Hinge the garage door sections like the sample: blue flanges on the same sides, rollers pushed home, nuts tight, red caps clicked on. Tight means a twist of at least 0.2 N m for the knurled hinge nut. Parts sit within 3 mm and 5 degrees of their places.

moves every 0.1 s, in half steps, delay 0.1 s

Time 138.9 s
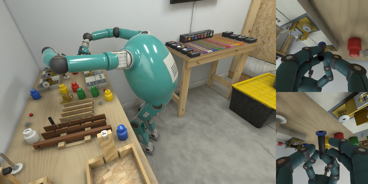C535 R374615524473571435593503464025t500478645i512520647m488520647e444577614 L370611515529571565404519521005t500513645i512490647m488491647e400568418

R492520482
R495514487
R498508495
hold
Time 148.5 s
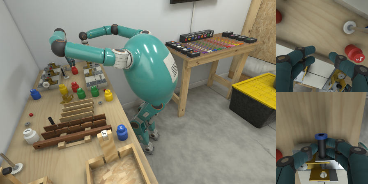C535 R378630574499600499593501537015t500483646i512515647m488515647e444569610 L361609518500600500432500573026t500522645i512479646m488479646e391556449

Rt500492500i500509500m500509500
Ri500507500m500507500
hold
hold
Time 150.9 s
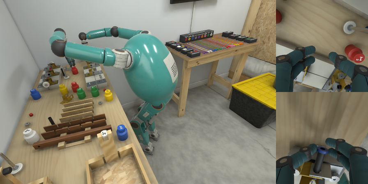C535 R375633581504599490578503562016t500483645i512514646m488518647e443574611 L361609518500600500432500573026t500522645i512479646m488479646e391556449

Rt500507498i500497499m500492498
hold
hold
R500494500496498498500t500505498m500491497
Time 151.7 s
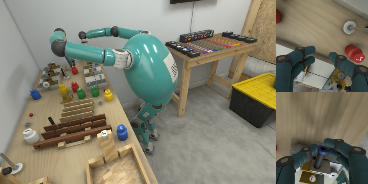C535 R374630581505599485577505564014t500484645i512512645m488518647e443574611 L361609518500600500432500573026t500522645i512479646m488479646e391556449

R498492499494498498500
R500494494
R505498489
R505500487
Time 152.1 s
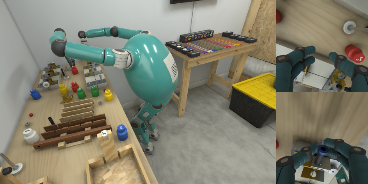C535 R375629579506598483576506565014t500484645i512512645m488518647e443574610 L361609518500600500432500573026t500522645i512479646m488479646e391556449

R505500487
R505500487
R505500487
R505500487498500499500
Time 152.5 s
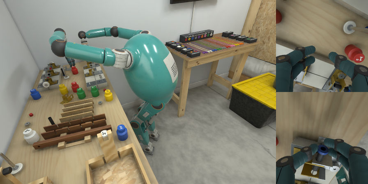C535 R376629577506598483576506565014t500484645i512512645m488518647e443574610 L361609518500600500432500573026t500522645i512479646m488479646e391556449

R505500487
hold
hold
hold
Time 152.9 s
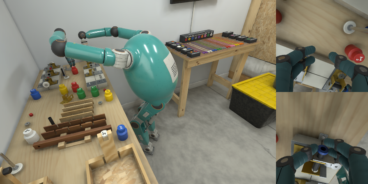C535 R377629575507598482576506565014t500484645i512512645m488518647e443574610 L361609518500600500432500573026t500522645i512479646m488479646e391556449

R501500498502496501500
R500500496504494502500
R500500494504496502500
R502500494
R502500494
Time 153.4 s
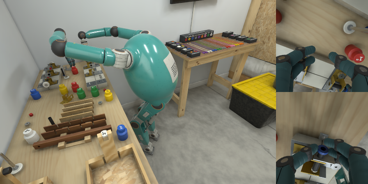C535 R377629574506599485574506567014t500484645i512512645m488518647e443573610 L361609518500600500432500573026t500522645i512479646m488479646e391556449

R502500494
R503500493
R503500493
hold
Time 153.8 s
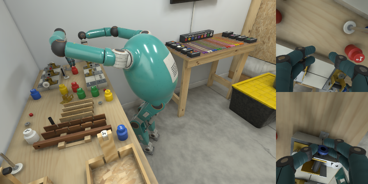C535 R377629573506599485574506567014t500484645i512512645m488518647e443573610 L361609518500600500432500573026t500522645i512479646m488479646e391556449

hold
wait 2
Rt500502500m500495499
Rt500499500m500499500
Rt500498500i500502500m500502500
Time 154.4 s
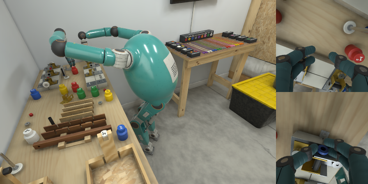C535 R377629573506599485574506567015t500483646i512512645m488519647e443573610 L361609518500600500432500573026t500522645i512479646m488479646e391556449

Rt500498500i500503500m500503500
Rt500497499i500505500m500504499
Rt500495500i500508501m500505500
Rt500495500i500508501m500503500
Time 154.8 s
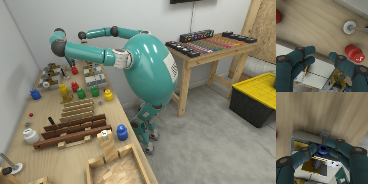C535 R377629573506599485574506567022t500480645i512516646m488522647e443573610 L361609518500600500432500573026t500522645i512479646m488479646e391556449

Rm500501500
Rt500498500
Ri500502500
hold
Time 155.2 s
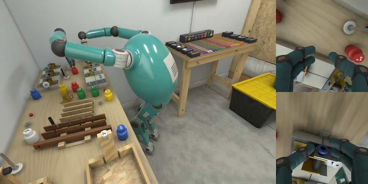C535 R377629573506599485574506567029t500476645i512522646m488523647e443573610 L361609518500600500432500573026t500522645i512479646m488479646e391556449

R500498500
R498498504
R495500513
R496500520
R502500522
R513496521
